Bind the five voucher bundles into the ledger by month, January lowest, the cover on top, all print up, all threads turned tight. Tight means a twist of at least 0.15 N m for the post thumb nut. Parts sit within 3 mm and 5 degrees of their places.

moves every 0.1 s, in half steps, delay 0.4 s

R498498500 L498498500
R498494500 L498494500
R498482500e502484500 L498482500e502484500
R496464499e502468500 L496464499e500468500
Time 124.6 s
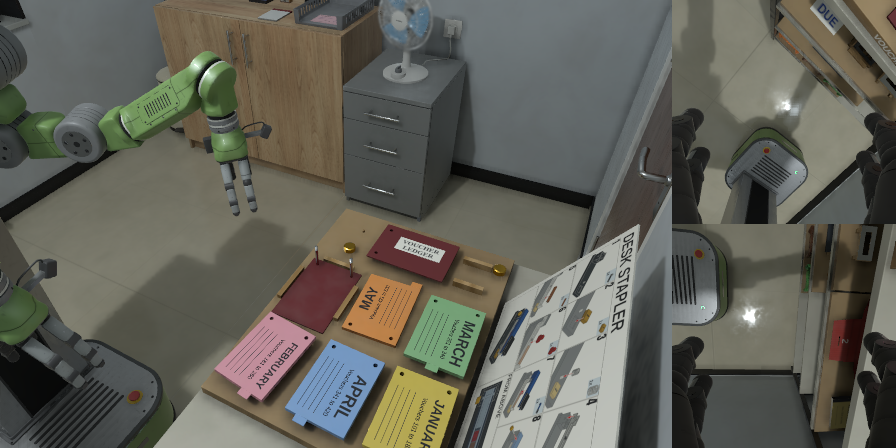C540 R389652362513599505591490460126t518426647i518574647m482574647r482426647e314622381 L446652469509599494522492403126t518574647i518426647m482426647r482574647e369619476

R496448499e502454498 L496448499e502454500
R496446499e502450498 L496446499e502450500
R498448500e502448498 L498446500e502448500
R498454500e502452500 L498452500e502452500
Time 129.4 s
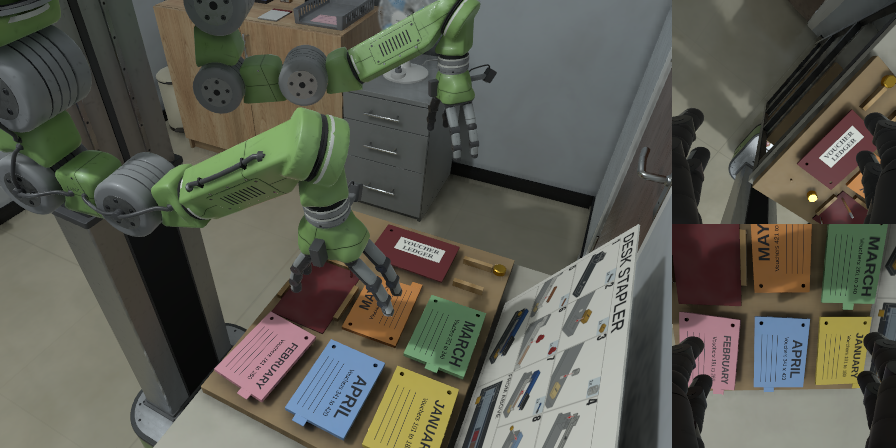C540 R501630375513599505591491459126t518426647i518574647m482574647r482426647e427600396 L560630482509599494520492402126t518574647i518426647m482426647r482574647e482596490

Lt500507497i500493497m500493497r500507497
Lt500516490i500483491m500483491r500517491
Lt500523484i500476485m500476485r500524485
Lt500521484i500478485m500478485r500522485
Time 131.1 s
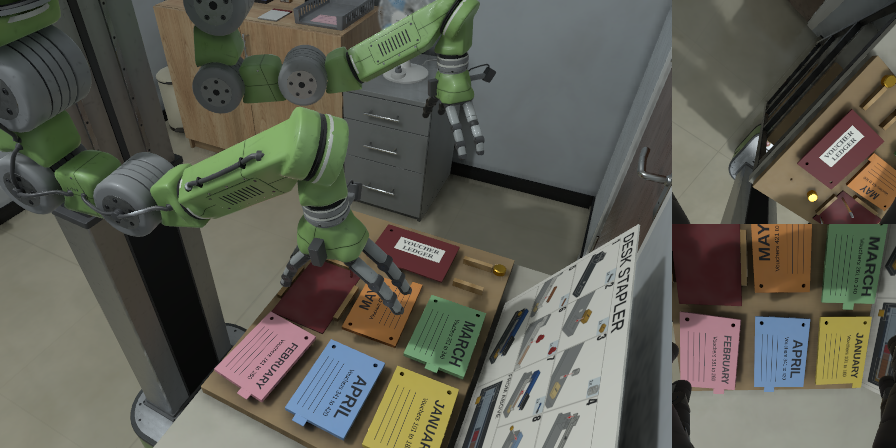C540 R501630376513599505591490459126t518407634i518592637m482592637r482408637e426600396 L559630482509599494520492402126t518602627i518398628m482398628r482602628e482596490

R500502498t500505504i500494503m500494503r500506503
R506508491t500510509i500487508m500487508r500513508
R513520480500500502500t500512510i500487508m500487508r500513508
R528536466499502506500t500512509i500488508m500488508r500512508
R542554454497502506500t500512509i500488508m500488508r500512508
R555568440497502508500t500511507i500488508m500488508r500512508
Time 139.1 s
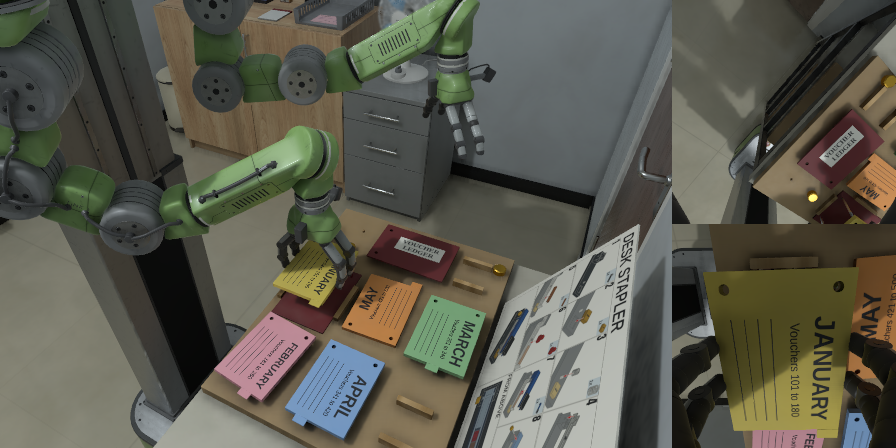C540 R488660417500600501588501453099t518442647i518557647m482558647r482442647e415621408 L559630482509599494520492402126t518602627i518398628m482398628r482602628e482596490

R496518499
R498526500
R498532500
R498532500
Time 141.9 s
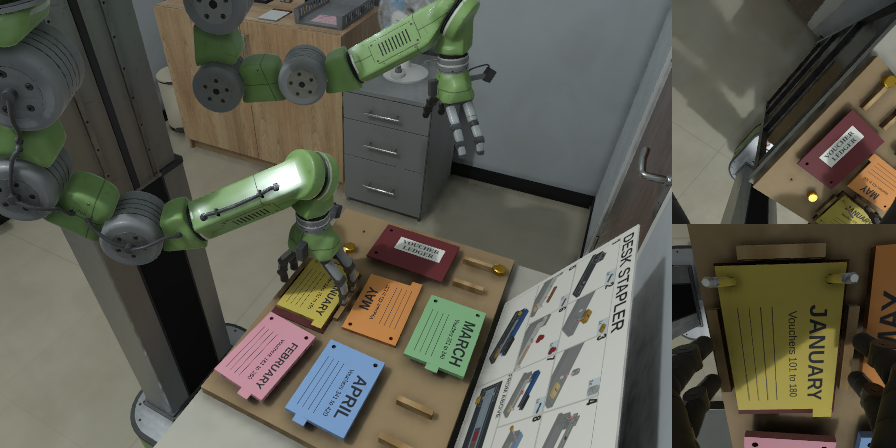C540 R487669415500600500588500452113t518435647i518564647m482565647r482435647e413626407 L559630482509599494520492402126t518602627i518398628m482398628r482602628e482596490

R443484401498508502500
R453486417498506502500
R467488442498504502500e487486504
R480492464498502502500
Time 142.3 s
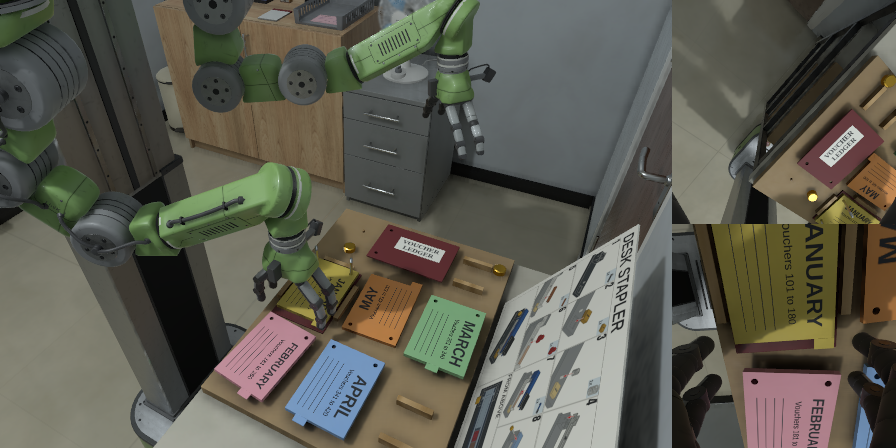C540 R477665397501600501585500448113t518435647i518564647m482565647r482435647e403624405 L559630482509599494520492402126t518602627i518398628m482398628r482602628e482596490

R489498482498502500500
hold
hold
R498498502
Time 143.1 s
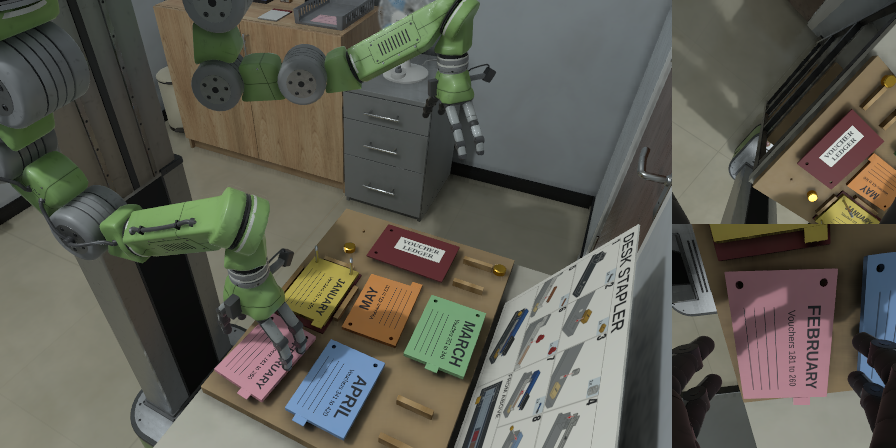C540 R466662377501600500582499443113t518435647i518564647m482565647r482435647e398621406 L559630482509599494520492402126t518602627i518398628m482398628r482602628e482596490

R498540500
R498536500
R498528500
R498516500
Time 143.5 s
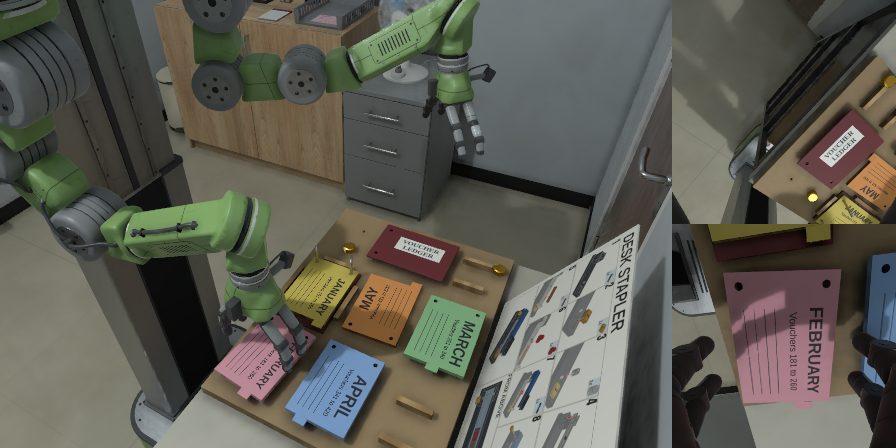C540 R466664378500600499582499443113t518435647i518564647m482565647r482435647e397623406 L559630482509599494520492402126t518602627i518398628m482398628r482602628e482596490

hold
hold
Rt500502500i500498500m500498500r500503500
Rt500508500i500496500m500492500r500505500
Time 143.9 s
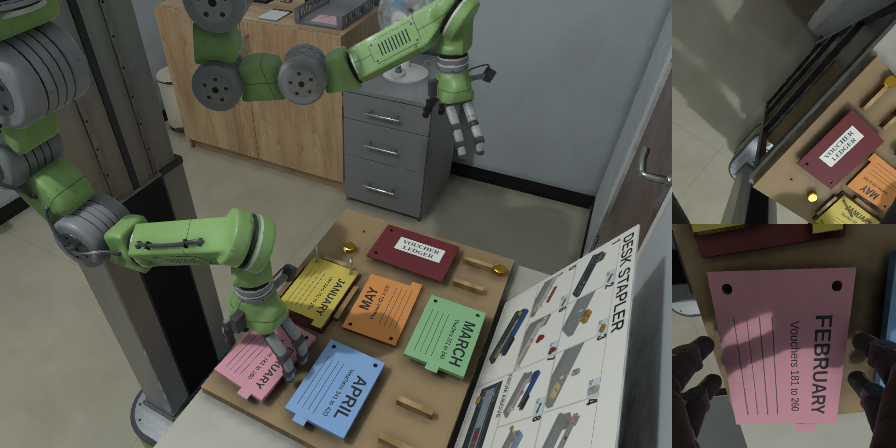C540 R467671378499600499582500443113t518435647i518564647m482565647r482435647e397626406 L559630482509599494520492402126t518602627i518398628m482398628r482602628e482596490

Rt500510500i500496500m500490500r500505500
Rt500503500i500496500m500495500r500505500
Rt500495500i500496500m500501500r500505500
Ri500495500r500505500
Rt500501500i500496501m500494501r500505501
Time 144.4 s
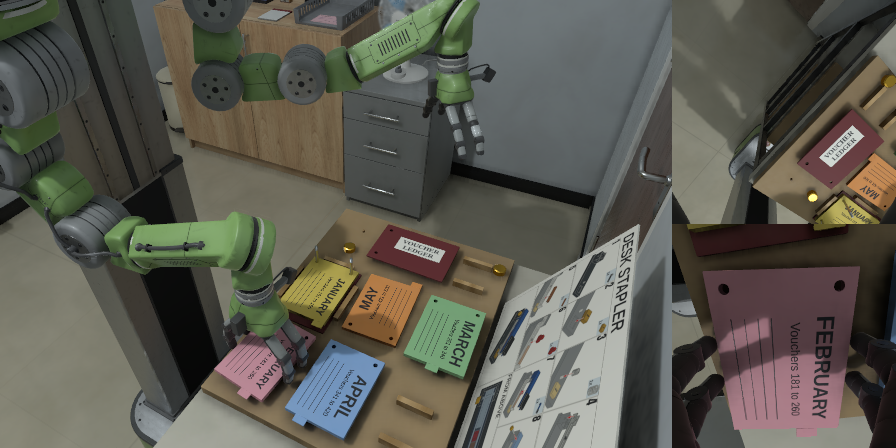C540 R467672378500600499582500443106t518440647i518562647m482561647r482439647e397626406 L559630482509599494520492402126t518602627i518398628m482398628r482602628e482596490

Rt500510501i500487502m500484502r500514502
Rt500516501i500478501m500476501r500522501
Rt500514501i500477501m500476500r500525501
R498498502
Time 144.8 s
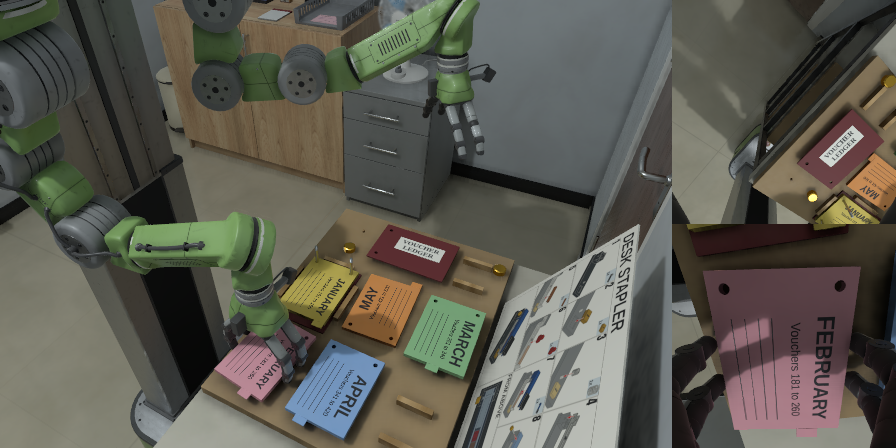C540 R467672378500600499582500443106t518437647i518559647m482560647r482441646e397626406 L559630482509599494520492402126t518602627i518398628m482398628r482602628e482596490

R498492502i500479501
R498482500r500525501
R498470500
R498460500
R498464502
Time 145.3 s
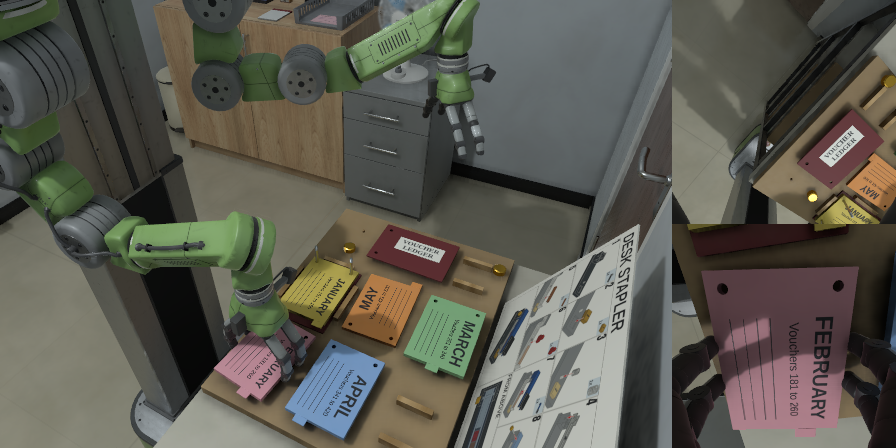C540 R467672378500600499582500443100t518441647i518557647m482557647r482441647e397626406 L559630482509599494520492402126t518602627i518398628m482398628r482602628e482596490

R498474500
R498488500
hold
hold
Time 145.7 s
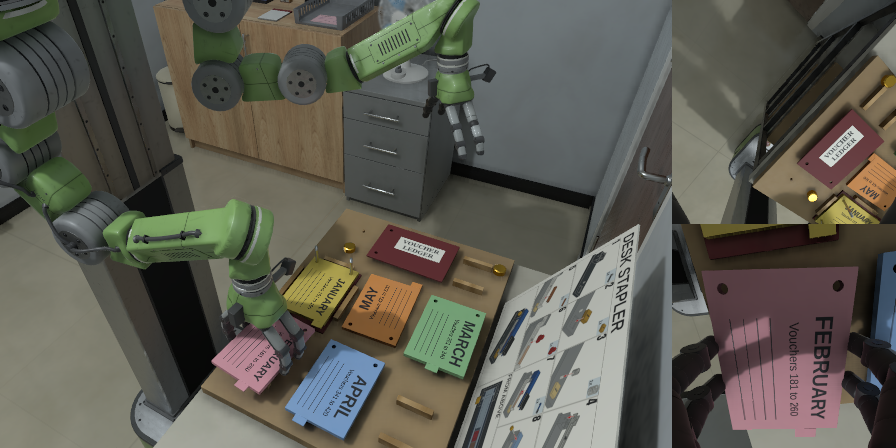C540 R467666378500600499582500443100t518441647i518557647m482557647r482441647e397624406 L559630482509599494520492402126t518602627i518398628m482398628r482602628e482596490

R503496509502498500500
R507494519
R518492537500496500500
R528490553
R537486571500494498500
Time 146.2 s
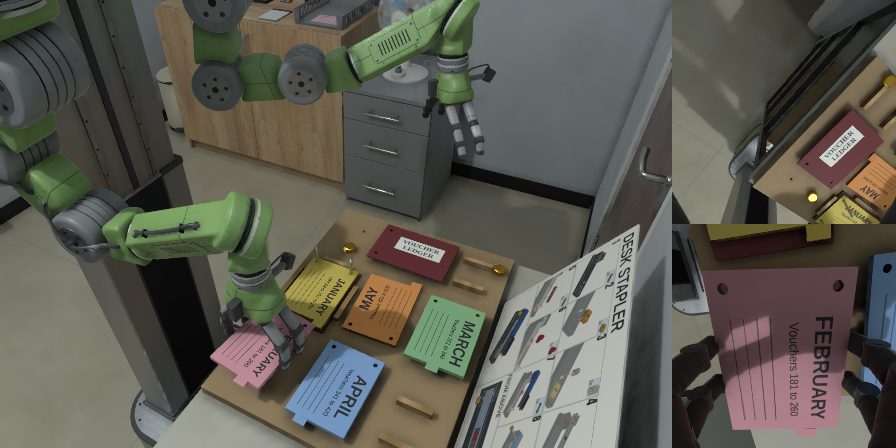C540 R467664378500600499582500443100t518441647i518557647m482557647r482441647e398623406 L559630482509599494520492402126t518602627i518398628m482398628r482602628e482596490

R543482584502492498500
R546482591502492500500
R548480591502494500500
R546482587502494498500
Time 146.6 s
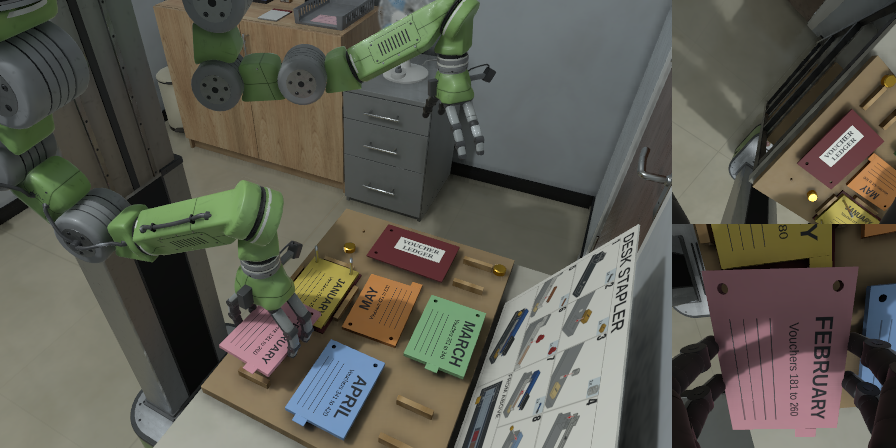C540 R470663385499600499584500445100t518441647i518557647m482557647r482441647e400622405 L559630482509599494520492402126t518602627i518398628m482398628r482602628e482596490

R544484578502494498500
R534492564502494498500
R523498546
R510508526500498498500
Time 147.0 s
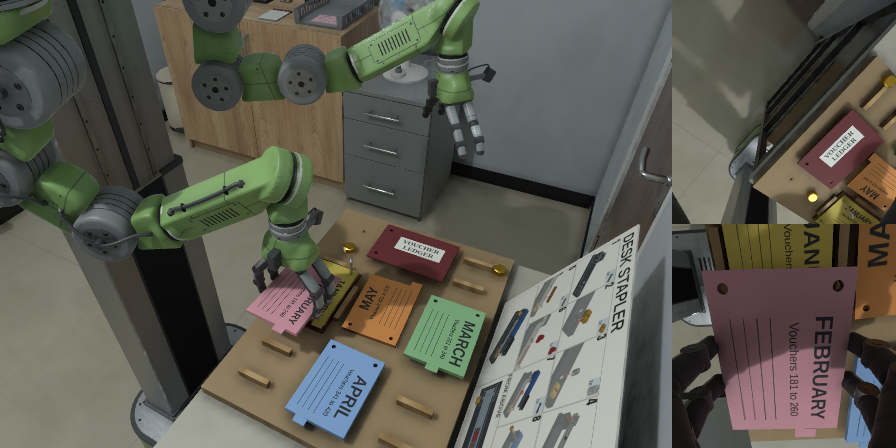C540 R480659402499600500586501449100t518441647i518557647m482557647r482441647e408621405 L559630482509599494520492402126t518602627i518398628m482398628r482602628e482596490

R503514509
R500512500
hold
hold
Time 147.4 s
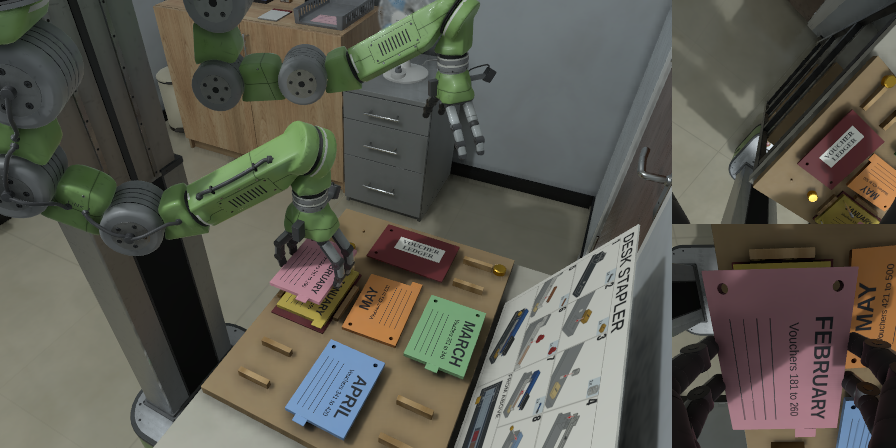C540 R488658416499600500588501453100t518441647i518557647m482557647r482441647e416621408 L560630482509599494520492402126t518602627i518398628m482398628r482602628e482596490

hold
R496502499
R496506497
R498510498
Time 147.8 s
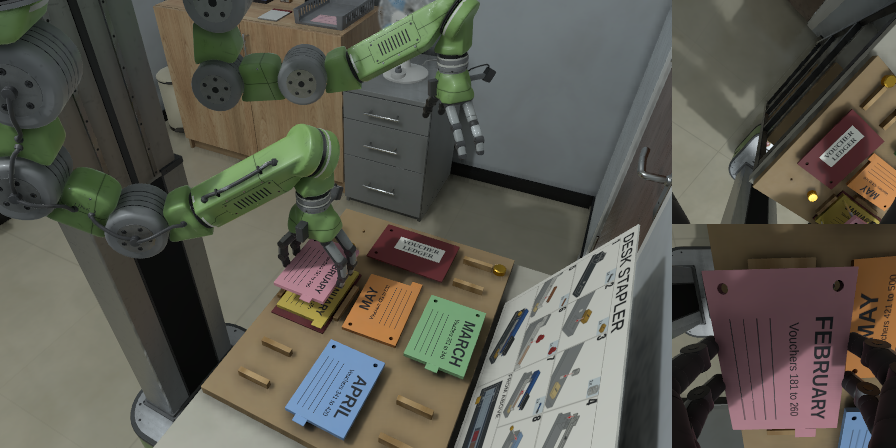C540 R489660417500600500588500453100t518441647i518557647m482557647r482441647e416623408 L559630482509599494520492402126t518602627i518398628m482398628r482602628e482596490

R498512498
R498512500
R496512499
R496518499
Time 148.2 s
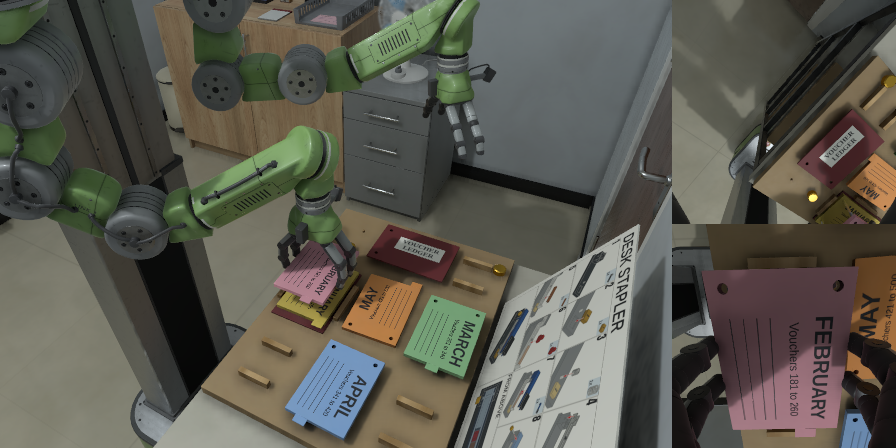C540 R488661417500600500588500453100t518441647i518557647m482557647r482441647e416623408 L559630482509599494520492402126t518602627i518398628m482398628r482602628e482596490

R496526499
R498532500
R498534500
R498528500
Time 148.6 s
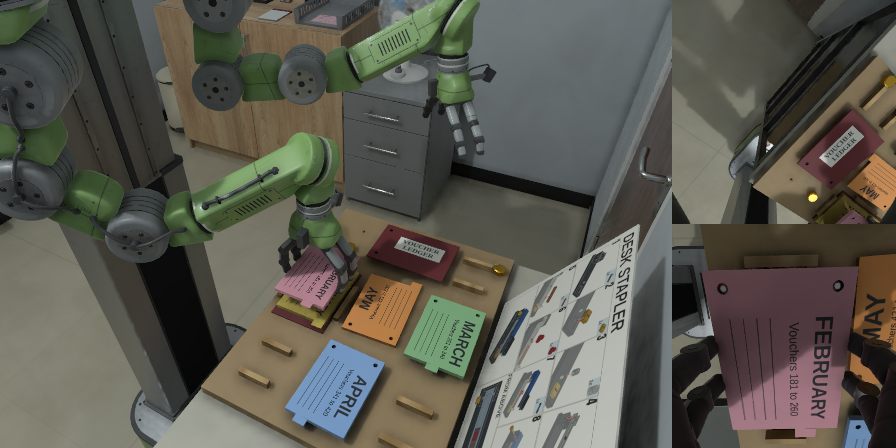C540 R489664417500600500588500453100t518441647i518557647m482557647r482441647e416625408 L559630482509599494520492402126t518602627i518398628m482398628r482602628e482596490

R498518500t500510501i500485501m500483501r500519501
R498508500t500503501i500495501m500494501r500506501
R496502499t500499500i500501500m500501500r500499500
R496500499t500499500i500501500m500501500r500499500
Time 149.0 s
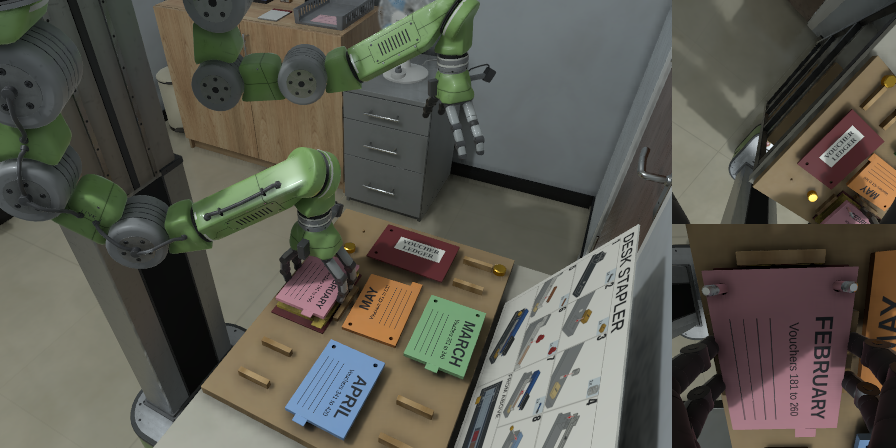C540 R489671417500600500588500453100t518441647i518557647m482557647r482441647e415629408 L559630482509599494520492402126t518602627i518398628m482398628r482602628e482596490

Rt500498500i500502500m500502500r500498500
Rt500498500i500502500m500502500r500498500
Rt500495500i500505500m500505500r500495500
Rt500497500i500507500m500505500r500497500
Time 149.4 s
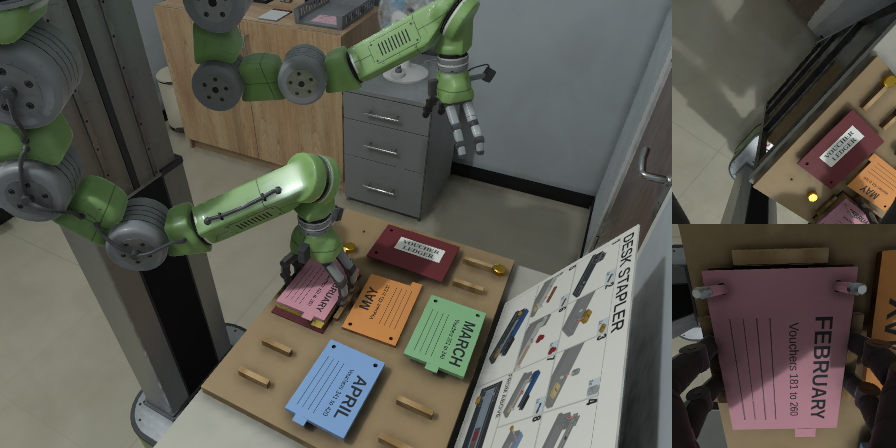C540 R489672417500600500588500453103t518440647i518558647m482558647r482440646e414630408 L559630482509599494520492402126t518602627i518398628m482398628r482602628e482596490

Ri500507499
Rt500500499i500503499
Ri500500499
Ri500499500
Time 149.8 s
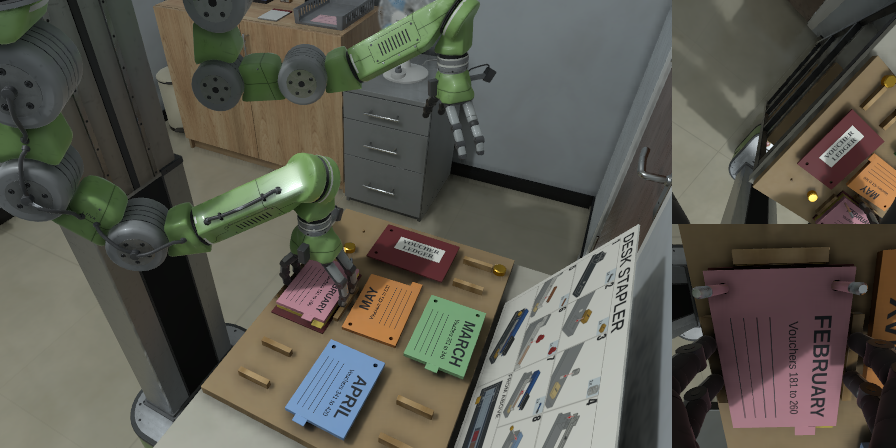C540 R489672417500600500588500453110t518436647i518562647m482562647r482436646e414630408 L559630482509599494520492402126t518602627i518398628m482398628r482602628e482596490

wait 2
R498488500500498500500 L496502489500502500500t500494505i500507504m500507504r500493504
R498478498500496500500 L494506475500506500500t500488509i500513508m500513508r500487508
R499472492500486500500 L490514450502510500500t500488509i500513508m500513508r500487508
R499474482500474500500 L487522429502514500500i500505503m500505503r500495503
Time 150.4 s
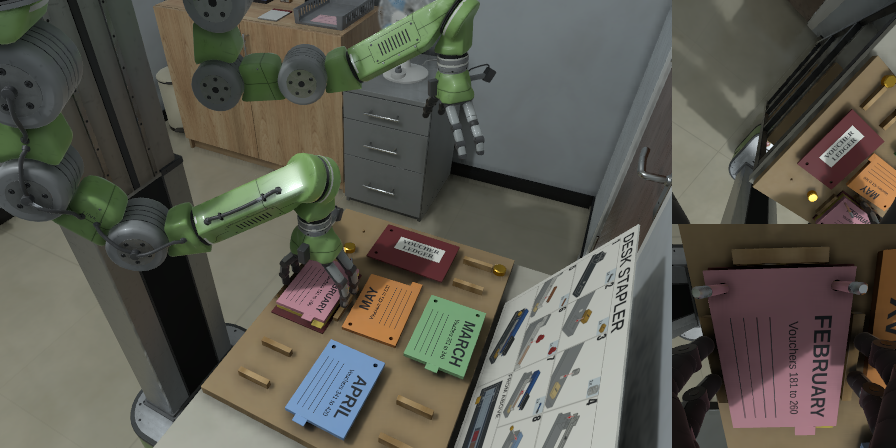C540 R489672417500600500588500453114t518435646i518565646m482564647r482435646e414630408 L559630482509599494520492402126t518602627i518398628m482398628r482602628e482596490

R503480472500456500500 L483530404502518502500t500496504i500504503m500504503r500496503
R504490462500442500500 L482536390502522502500t500499500i500504502m500504502r500496502
R506494452500426500500 L481540381504524503500t500490505i500519509m500519509r500481509
R505494446500416500500 L482540379504526501500t500498502i500503502m500503502r500497502
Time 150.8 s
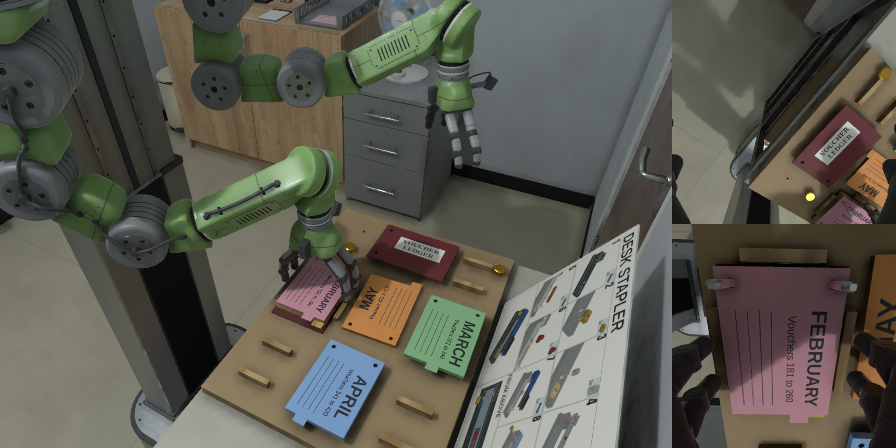C540 R489668416500600500591500459114t518435646i518565647m482564647r482435646e415628408 L558632475508600494516493401126t518590636i518409636m482409636r482590636e482597488

R505494444500410500500 L482538379502524500500t500489505i500514506m500514506r500486506
R507494444500408500500 L480538379502524502500t500504499i500493497m500493497r500507497
R507494444500408500500 L481538381502524502500
R507494444500408500500 L482540379502526502500t500506497
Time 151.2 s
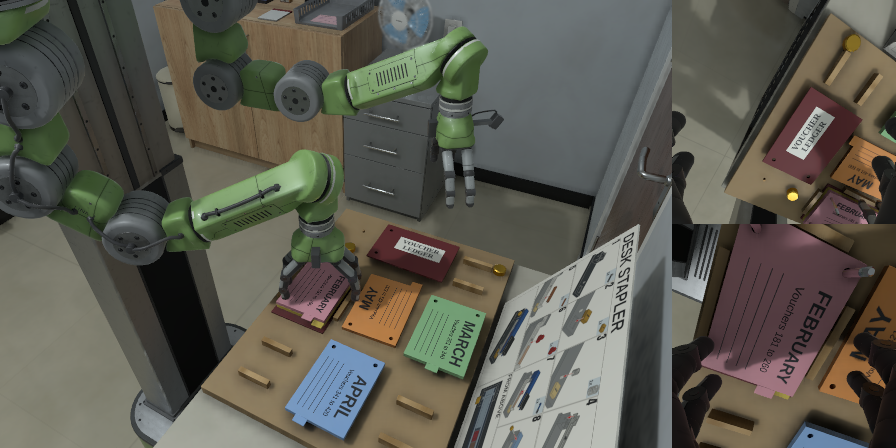C540 R490666408500600500600500502114t518435646i518565647m482564647r482435646e416625406 L555640452505600496500496400126t518584640i518419641m482419641r482581641e482601481

R508494442498408500500e510472487 L482540379500526502500e512506463
R507492444498408500500 L482538379500524500500e521506435
R505492444500406500500 L481538381502524500500e522502429
R505494444500408500500 L482538386502524502500
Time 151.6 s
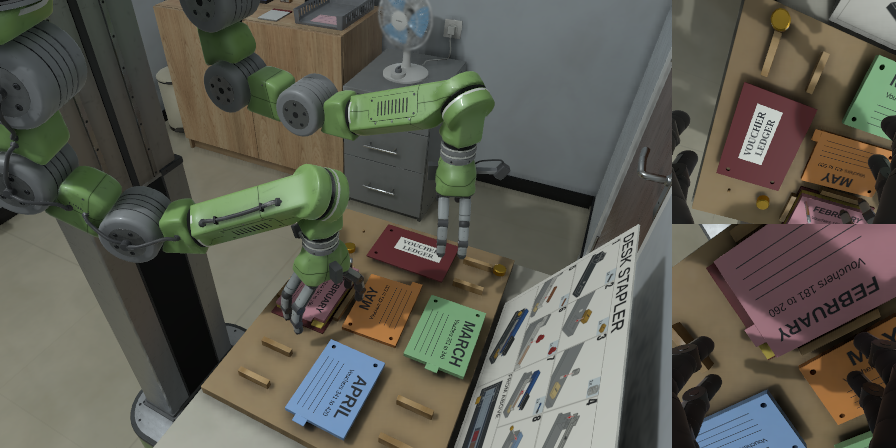C540 R492665396500600501578500562114t518435646i518565647m482564647r482435646e417621404 L552648428503600498483499402126t518586640i518416640m482416640r482584640e485603470

R508492442500408498500 L485532396500522502500
R507494446500408498500 L488526415500518500500
R507492446498406500500e517474483 L491518442498512500500
R509492447498408500500e519470481 L493510466498506500500e507490483
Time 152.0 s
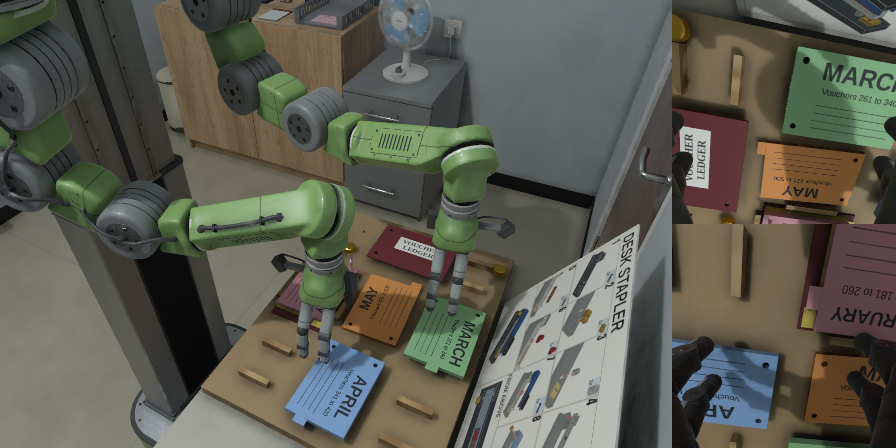C540 R493664384499600501524500597114t518435646i518565647m482564647r482435646e419616401 L548657403501600500465500406126t518586639i518414639m482414639r482586639e489603456

R506492450498414500500 L498502488e504498488
R505494456500422498500e510488489 L498500498e503500496
R504494462500436498500
R505496470500448500500
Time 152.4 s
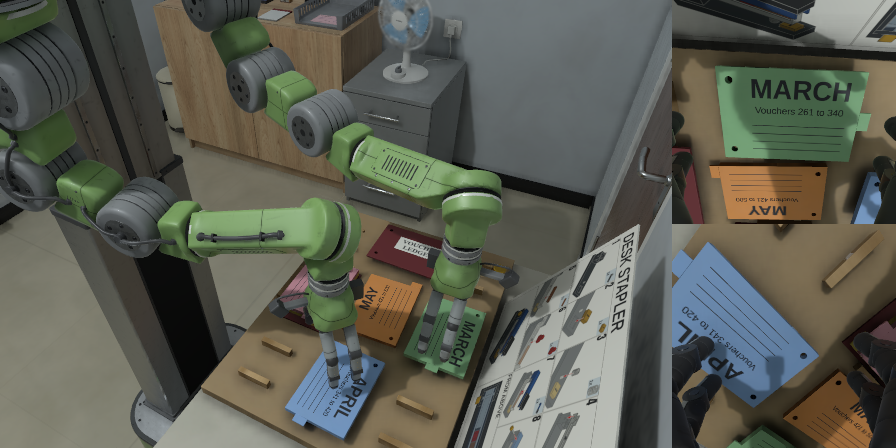C540 R495663373499600500460499592114t518435646i518565647m482564647r482435646e423612398 L546662387500600501455501411126t518586639i518414639m482414639r482586639e492598444

R503496480498464500500
R500496488498478500500
hold
hold
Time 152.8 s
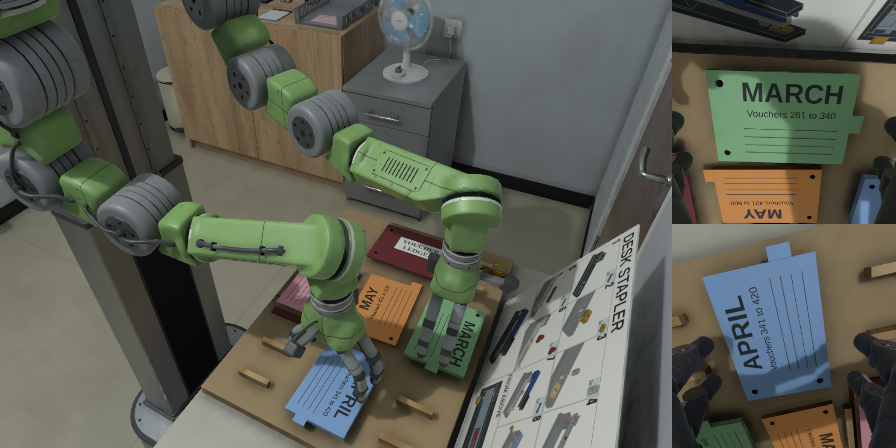C540 R497662364500600501420499560114t518435646i518565647m482564647r482435646e426608394 L546663386500600501455500411126t518586639i518414639m482414639r482586639e493598442

hold
R500498502
hold
L499498504
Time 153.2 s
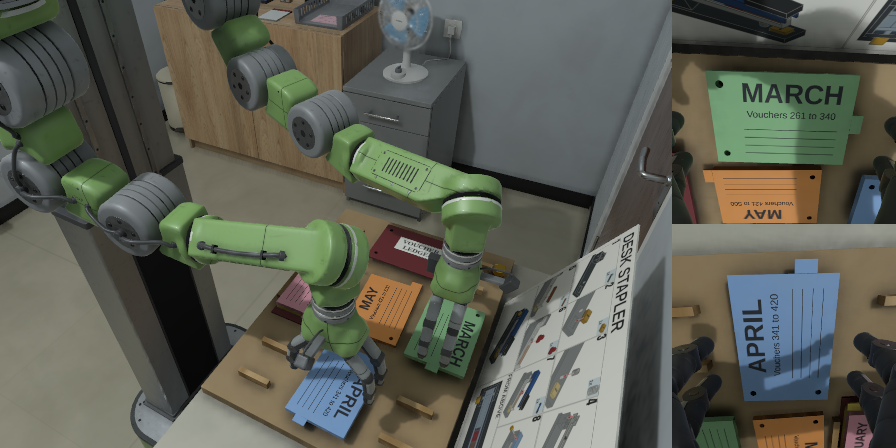C540 R497662361500600500412500548114t518435646i518565647m482564647r482435646e427606393 L546663386500600500455500411126t518586639i518414639m482414639r482586639e492598442

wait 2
L497498504
hold
L497500504
L497510504498502500500
L497524504
L497534504
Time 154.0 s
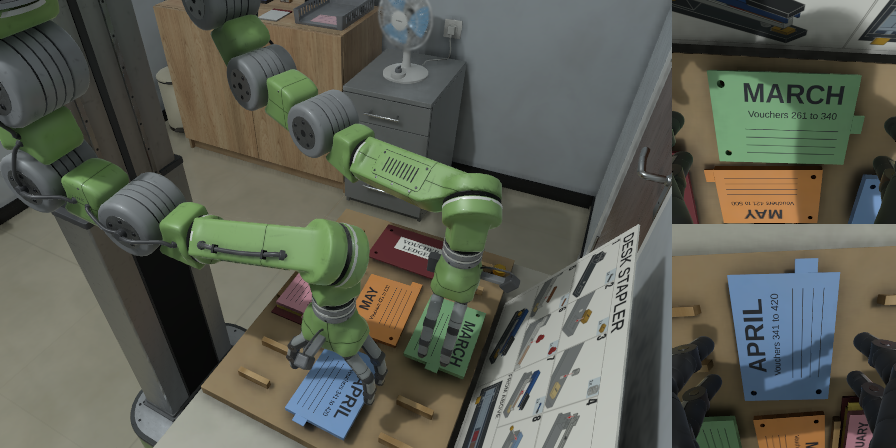C540 R497662361500600500413500549114t518435646i518565647m482564647r482435646e427606393 L546663386500600500455500411126t518586639i518414639m482414639r482586639e493598442

L499536504
L499536504
L500528502
L498514502
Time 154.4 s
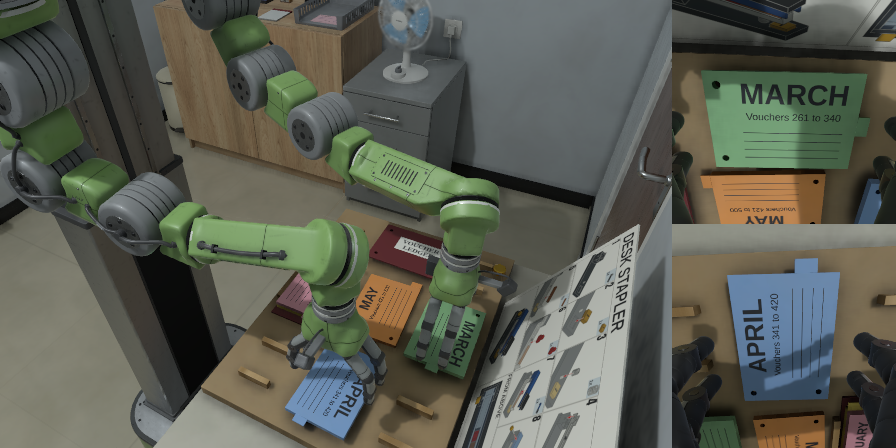C540 R497662361500600500413500549114t518435646i518565647m482564647r482435646e427606393 L545666387500600500454500411126t518586639i518414639m482414639r482586639e492599443

hold
hold
Lt500496503i500502502m500502502r500498502
Lt500494504i500508505m500508505r500492505
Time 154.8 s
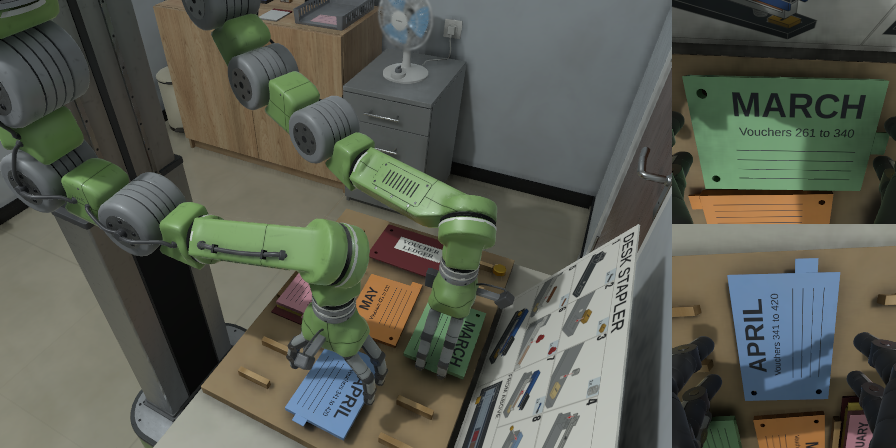C540 R497662361500600500413500549114t518435646i518565647m482564647r482435646e427606393 L546673387500600500454500411126t518586639i518414639m482414639r482586639e493601443

Li500505503m500505503r500495503
Lt500496503i500506504m500506504r500494504
Lt500499500i500503501m500503501r500497501
Lt500494502i500511505m500512505r500489505
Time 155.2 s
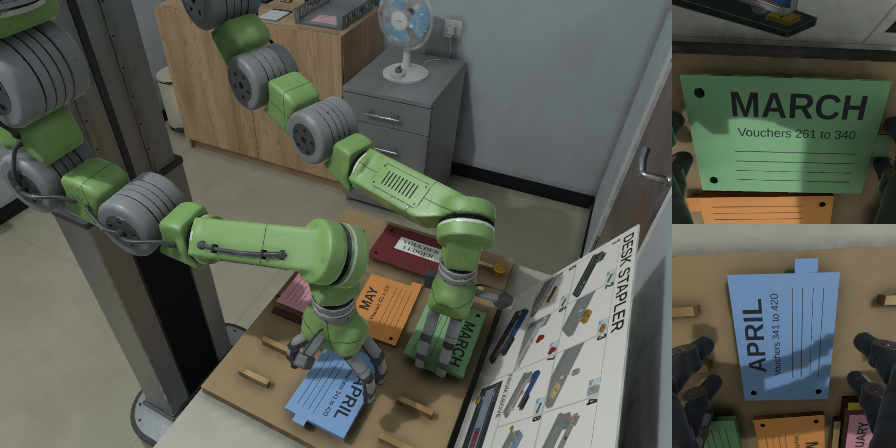C540 R497662361500600500413500549114t518435646i518565647m482564647r482435646e427606393 L546673387500600500454500411126t518584640i518415640m482415640r482585640e493601443

Lt500489504i500520507m500520507r500480507
Lt500487505i500522507m500522507r500477507
hold
L498494502
L498484502r500478507
L500468502i500520506
L500458502
L498462502
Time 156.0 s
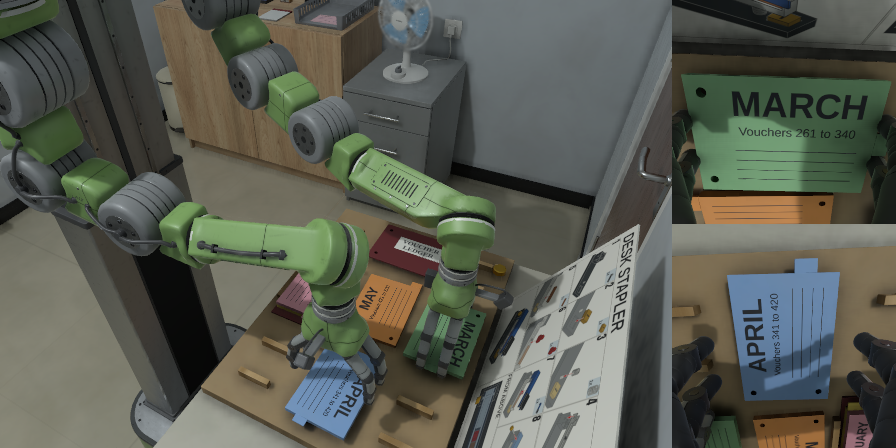C540 R497662361500600500413500549114t518435646i518565647m482564647r482435646e427606393 L546673387500600500454500411126t518580643i518421643m482421643r482580643e493601443

L495472503
hold
hold
L500498502
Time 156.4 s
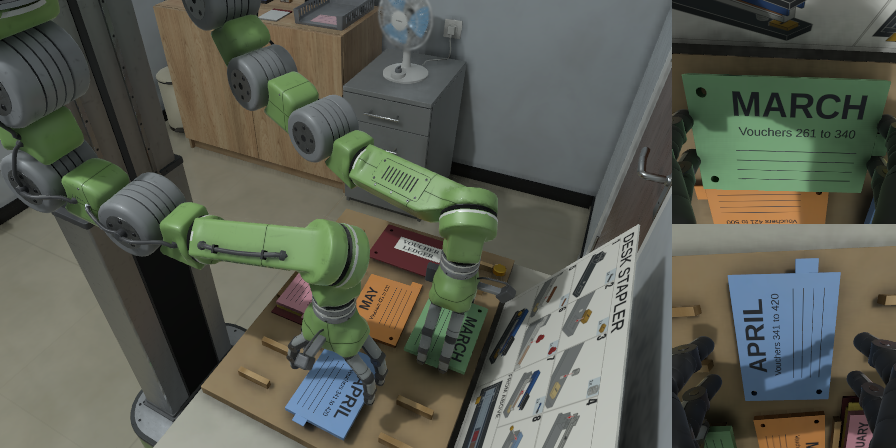C540 R497662361500600500413500549114t518435646i518565647m482564647r482435646e427606393 L546668387500600500454500411126t518580643i518421643m482421643r482580643e492600443

hold
L497496504
L487496508
L475496514
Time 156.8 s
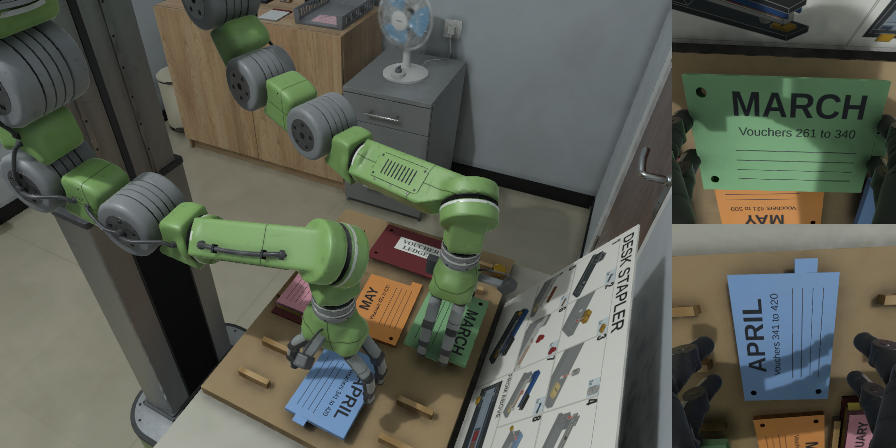C540 R497662361500600500413500549114t518435646i518565647m482564647r482435646e427606393 L545665387500600500454500411126t518580643i518421643m482421643r482580643e492600443

L453494527
L433490538
L411488548
L402486555
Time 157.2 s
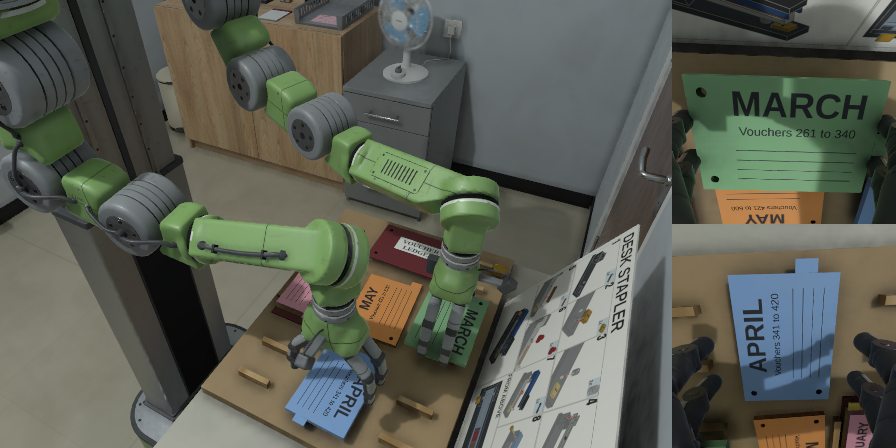C540 R497662361500600500413500549114t518435646i518565647m482564647r482435646e427606393 L545664387500600500454500411126t518580643i518421643m482421643r482580643e492600444

L395486558502502500500
L397486556
L395486556
L397488556
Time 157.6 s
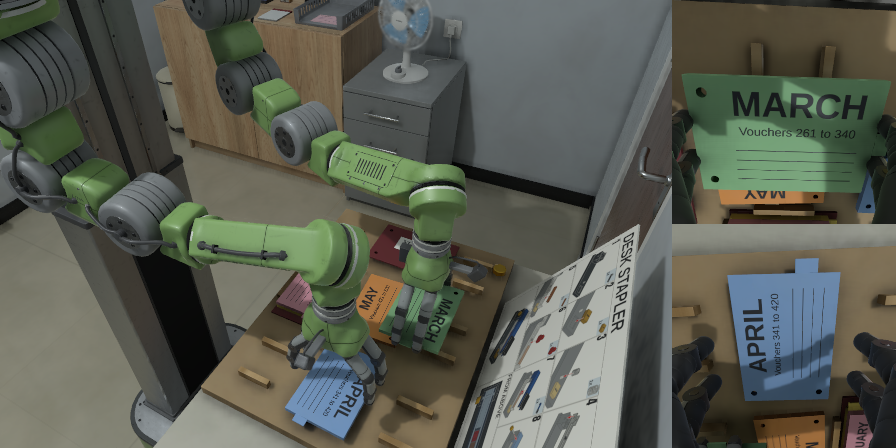C540 R497662361500600500413500549114t518435646i518565647m482564647r482435646e427606393 L533663393501600499454499411126t518580643i518421643m482421643r482580643e481608452

L400488554
L404488551
L420494543
L438502534
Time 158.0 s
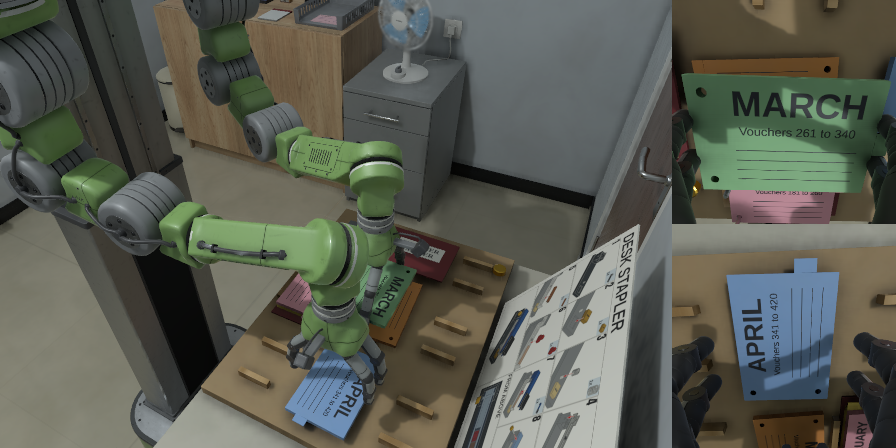C540 R497662361500600500413500549114t518435646i518565647m482564647r482435646e427606393 L512660405501600499453500412126t518580643i518421643m482421643r482580643e466614466

L462512520
L482520509t500487504i500519506m500520506r500477507
hold
L498506502
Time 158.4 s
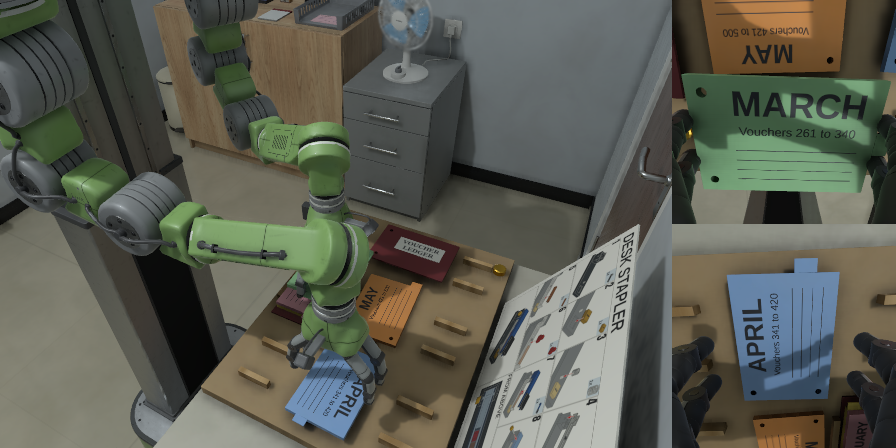C540 R497662361500600500413500549114t518435646i518565647m482564647r482435646e427606393 L493658415501600499453500412126t518580643i518421643m482421643r482580643e454616479

hold
hold
L498500500
L498502498
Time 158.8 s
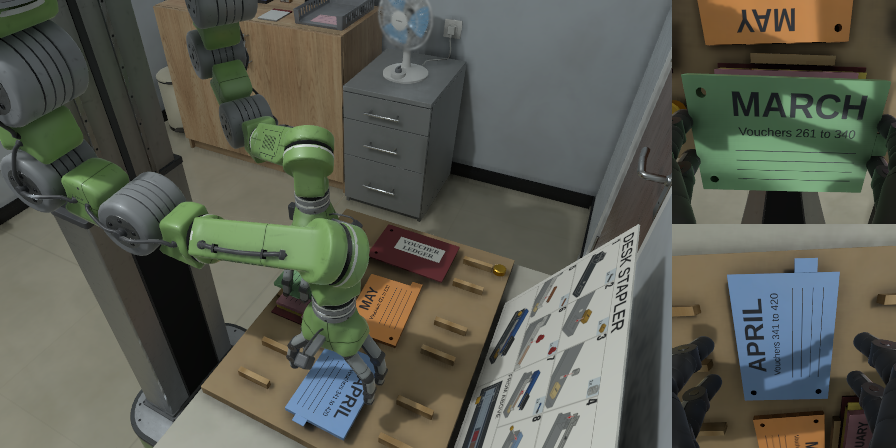C540 R497662361500600500413500549114t518435646i518565647m482564647r482435646e427606393 L488661418501600500453500412126t518580643i518421643m482420643r482580643e451618483

L498506498
L498510500498500502500
L498512502
L498514502
